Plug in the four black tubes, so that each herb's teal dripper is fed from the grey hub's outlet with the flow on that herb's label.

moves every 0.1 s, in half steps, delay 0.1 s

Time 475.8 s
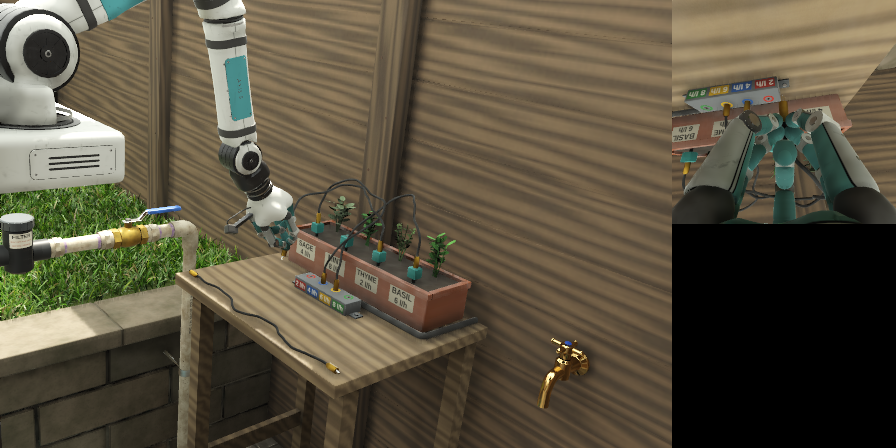C518 R487624609544580541521446582014t500484648i516495648m507504644r513483593l495495644e439477559

R547528505509496478500
R539528512507500488500
R523516508
R506504501
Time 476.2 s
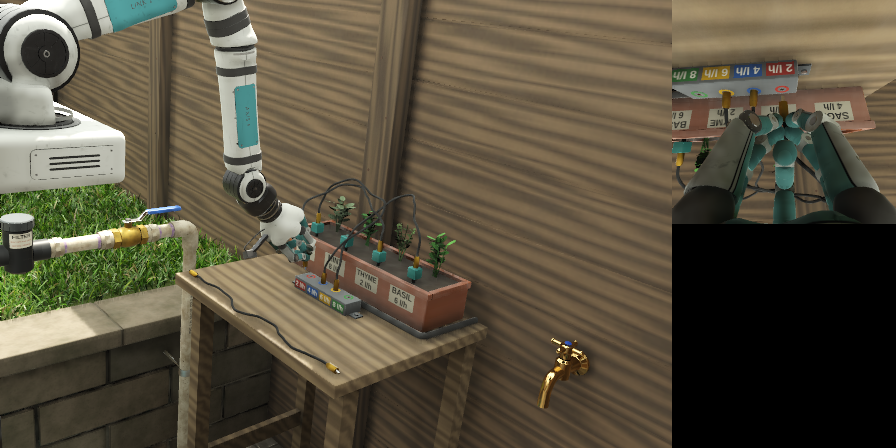C518 R497630610555569547509439579014t500484648i516495648m507504644r513483593l495495644e445488561

R499498497501500498500
hold
R499498497
hold
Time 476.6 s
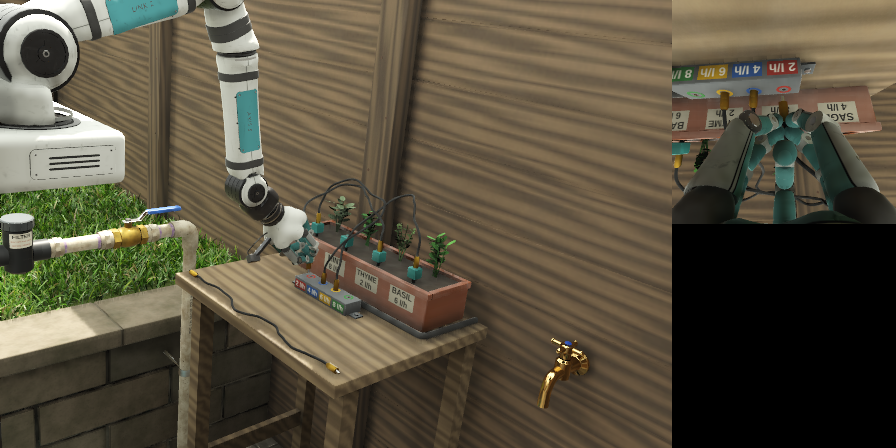C518 R498631610556568548508438578014t500484648i516495648m507504644r513483593l495495644e446490561

hold
R500502500
R500506500
R500508500
R501508503
R504508502
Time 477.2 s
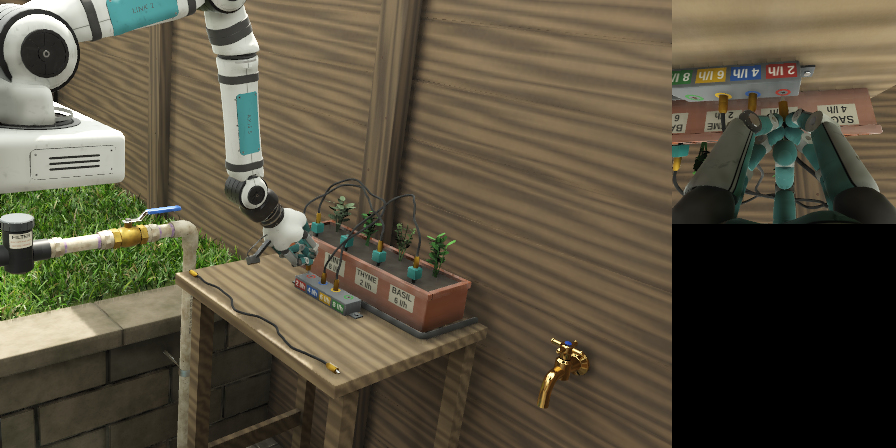C518 R498632611556568548508438578014t500484648i516495648m507504644r513483593l495495644e446491561

R504506502
R504504500
R504502500
R504502500
